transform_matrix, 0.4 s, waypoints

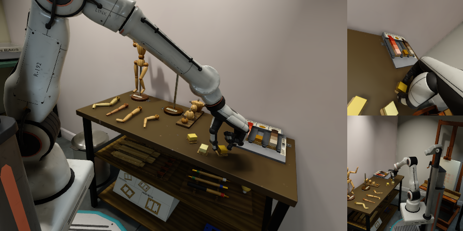R 230 -590 39, 1 -1 -100, 16 -99 1, 22, tips 22 35 176, 22 95 178, 9 61 106, -14 57 94, -30 55 85. Base. Camera -404 -333 450, 90 -7 -43, -3 -99 11
matrix: 0.988 0.157 0.010 0.230 0.157 -0.988 -0.005 -0.590 0.009 0.007 -1.000 0.039; gripper: 0.022; thumb: 0.022 0.035 0.176; index: 0.022 0.095 0.178; middle: 0.009 0.061 0.106; ring: -0.014 0.057 0.094; little: -0.030 0.055 0.085
base: 0.000 0.000 0.000

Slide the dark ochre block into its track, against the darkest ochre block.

matrix: 0.988 0.156 0.010 0.229 0.156 -0.988 -0.006 -0.590 0.009 0.008 -1.000 0.037; gripper: 0.013; thumb: 0.022 0.041 0.176; index: 0.022 0.089 0.178
